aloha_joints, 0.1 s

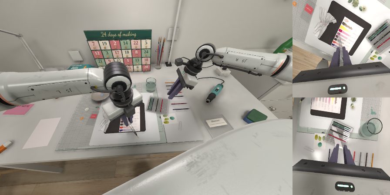R joints 82 76 -86 109 -81 71 -38, 438 -301 72, 13 33 -94, 94 -35 0, 19. L joints 93 7 -95 103 -91 87 -67, 369 -34 74, 6 2 -100, 30 -95 0, 12. Torso joints 266. Base. Head -22 49. Camera 142 -30 482, 61 -25 -75, -38 -92 0
[1.626, 0.127, -1.651, 1.793, -1.595, 1.514, -1.169, 0.09, 1.434, 1.320, -1.499, 1.911, -1.406, 1.233, -0.666, 0.15, 0.266, 0.000, 0.000, 0.000, -0.391, 0.851]

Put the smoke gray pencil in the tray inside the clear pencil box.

[1.599, 0.151, -1.640, 1.788, -1.563, 1.505, -1.051, 0.07, 1.452, 1.210, -1.506, 1.702, -1.474, 1.374, -0.748, 0.15, 0.266, 0.000, 0.000, 0.000, -0.391, 0.851]
